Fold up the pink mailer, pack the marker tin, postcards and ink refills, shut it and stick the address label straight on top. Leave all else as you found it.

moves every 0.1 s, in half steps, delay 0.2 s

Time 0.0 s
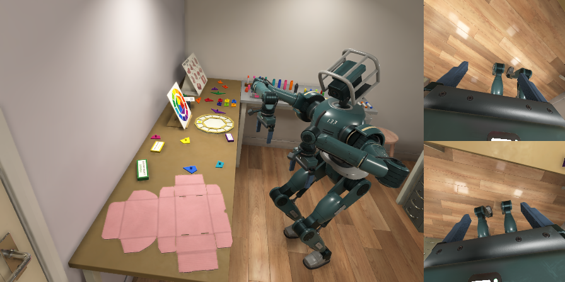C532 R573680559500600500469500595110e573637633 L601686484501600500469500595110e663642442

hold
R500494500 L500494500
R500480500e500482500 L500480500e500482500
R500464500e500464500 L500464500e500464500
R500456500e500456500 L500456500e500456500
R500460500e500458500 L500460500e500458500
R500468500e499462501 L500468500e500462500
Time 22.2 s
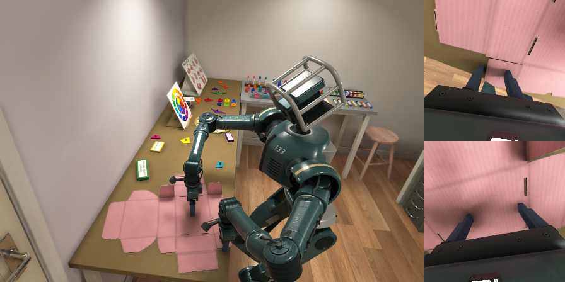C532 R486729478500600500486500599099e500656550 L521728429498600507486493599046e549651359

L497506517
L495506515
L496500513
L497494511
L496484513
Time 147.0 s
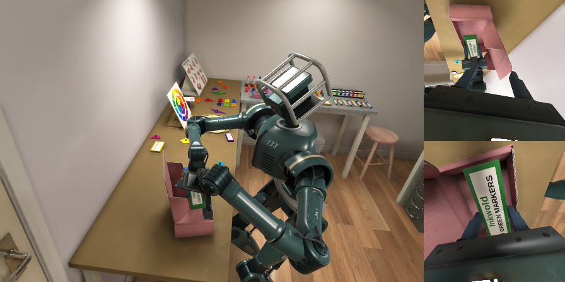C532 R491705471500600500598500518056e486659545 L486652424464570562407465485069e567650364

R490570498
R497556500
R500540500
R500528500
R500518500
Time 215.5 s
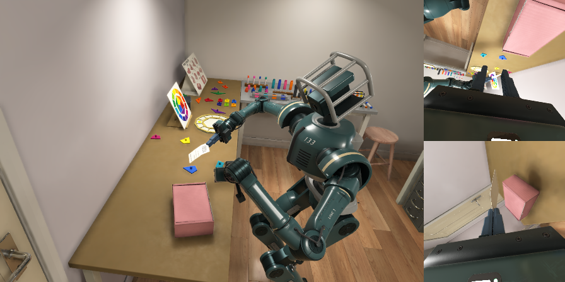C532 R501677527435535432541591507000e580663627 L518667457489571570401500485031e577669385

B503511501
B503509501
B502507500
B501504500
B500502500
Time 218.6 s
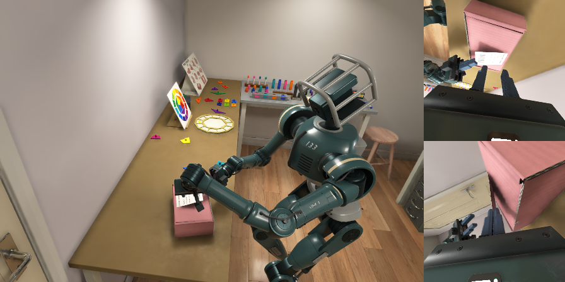C532 R497702474432521430525597504000e579717567 L484682449491585552402500482031e557660397

R504514501e511506497 L491540545492500500500
R503512500e511506495 L491538542492500500500
R503510500e511506492 L491538542493500498500
Re507502496 L491540539493500498500
L492542535493502498500
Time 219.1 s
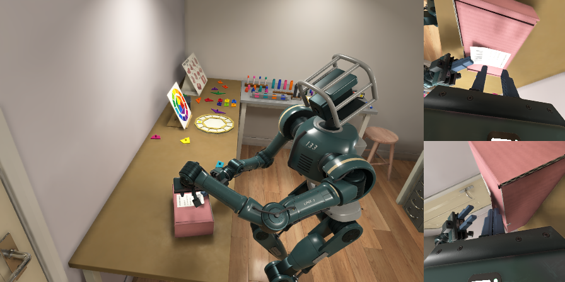C532 R498707474431521430525597504000e582719565 L482692460492588546401500483031e554663405

L495542524
R500502500 L498542513
L499538504
L500534503
L500528500
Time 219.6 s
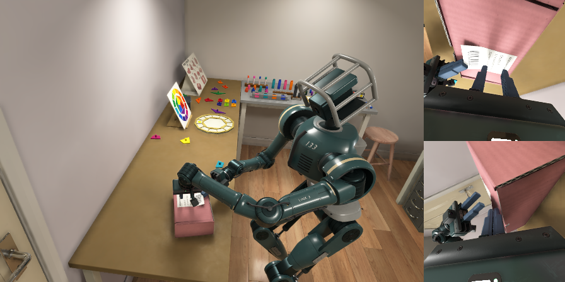C532 R498707474431521430525597504000e583720565 L481704468493590542401500484031e552666413

L500520500
L500514500
hold
hold
R500498500501500499510e503502494
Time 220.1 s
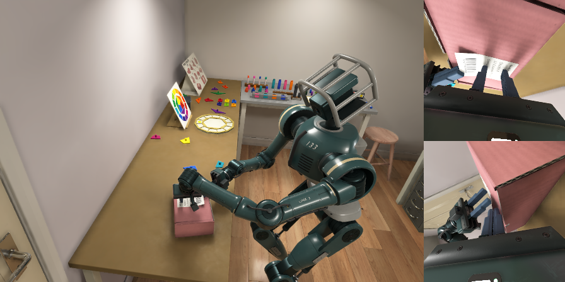C532 R498707474431521430525597504000e583720565 L481708468492590542401499484031e552668413

R500494500501500499513e504504490 L500514500
R500492500e506506489
R503498500e509506489 L500512500
Re507504493 L501500499
R504500501 L506488500
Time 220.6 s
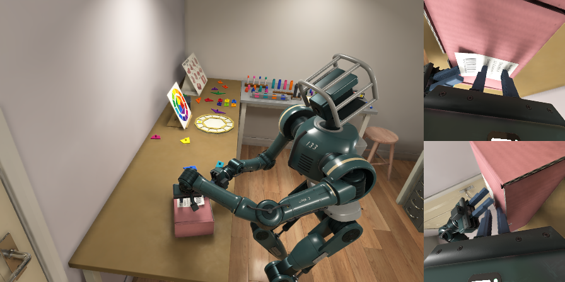C532 R498706474431521431525597505013e584720563 L481708468492590542401499484031e552668413

R517500512e523506503 L518488502
R535498522e545510504 L528498503
R542498529e555510505 L521514502
R538494533499500501508e546504519 L507522502
R523490553e526492550 L500516500
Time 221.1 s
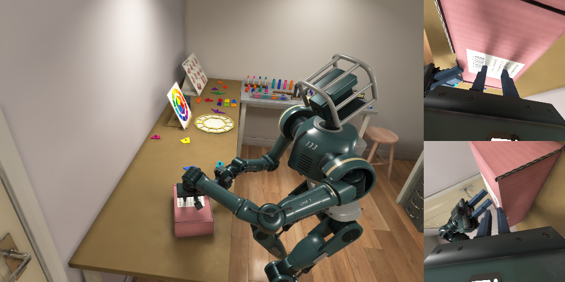C532 R504705477431522430526597505013e590722563 L485708469493590542401500484031e554669410

R506484575500500500517e509480575 L500510500499500499500
R491482586e499468588 L501496501
R486478592500500500510 L507482502499500499491
R484476593 L524480505
R486478586 L539492506500500500485
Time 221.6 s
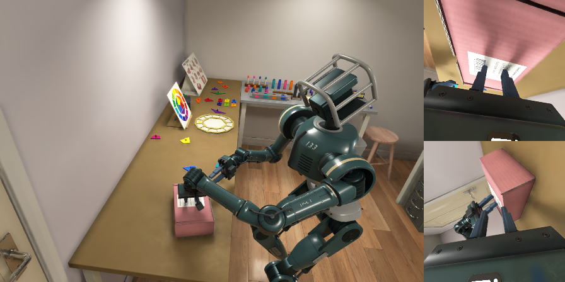C532 R507702496431521430525597504034e596718578 L485708469493591542401500484031e554670409

R491486551 L547502508
L544504508
L527510502
R500502500 L510516502
L501518501
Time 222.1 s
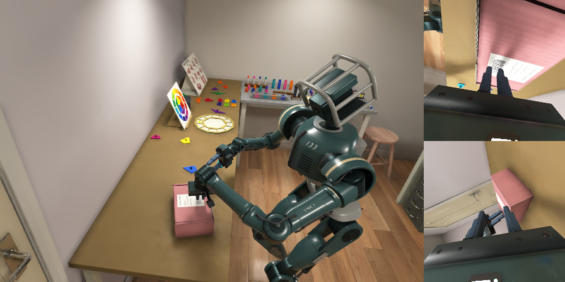C532 R504698510431521430525597504040e596707596 L496707471493591542401500484013e558672402

L500516500500500500500
L500510500
hold
hold
hold
hold
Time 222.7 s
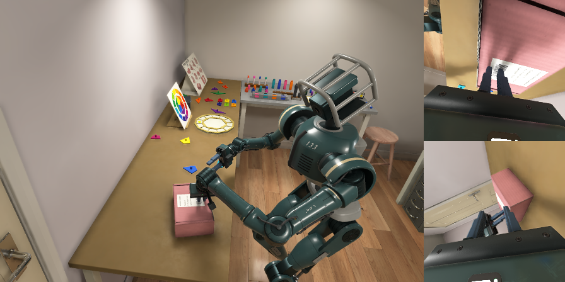C532 R504698510431521431525597504040e596708596 L497709471493590542401500484013e559674402

R499502501
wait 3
L500488500499500499504
L501462499499500499510
L504440493
L509438480500500500509e500480486
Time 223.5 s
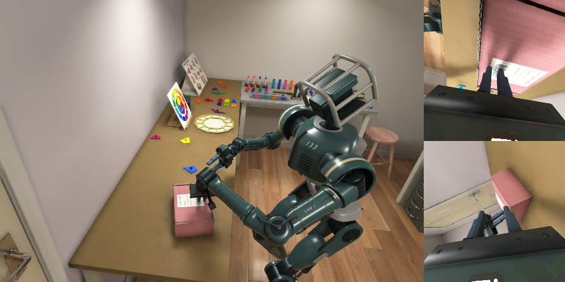C532 R504698510431521431525597504040e596708596 L497709470493591542401500484016e559674402

L516442459
L522444442500500500510
L527444435
L528446437500500500510
L526446438
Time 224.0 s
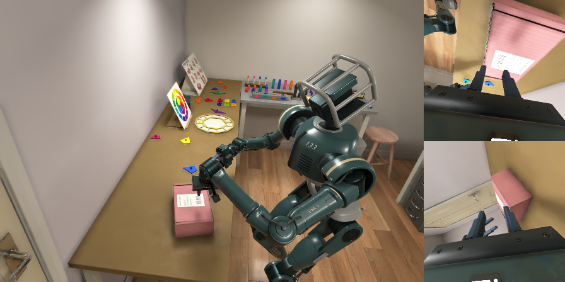C532 R504698510431521431525597504040e596708596 L500692462493591542401500483040e560668395

L524450441
L515470463
L506492489
hold
hold
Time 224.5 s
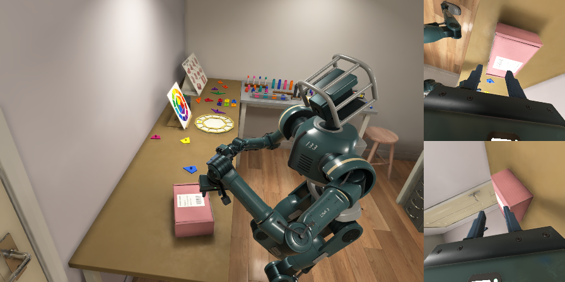C532 R504698510431521431525597504040e596708596 L506679447493591542401500483050e566662385

hold
hold
hold
hold
hold
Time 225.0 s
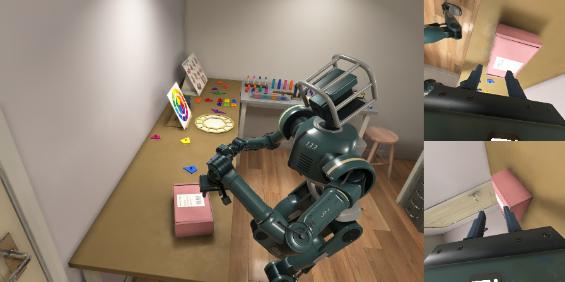C532 R504698511431521431525597504040e596708596 L507679447493591542401500483050e566662385

hold
hold
hold
hold
hold
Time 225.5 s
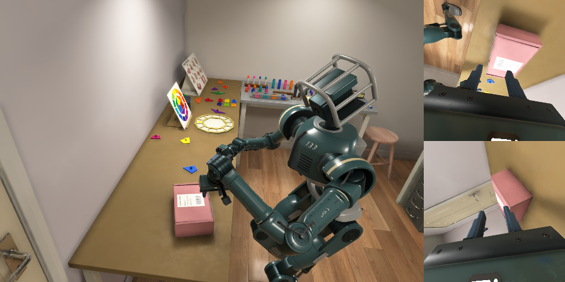C532 R504698510431521431525597504040e596708596 L507679447493591542401500483050e566662385

done
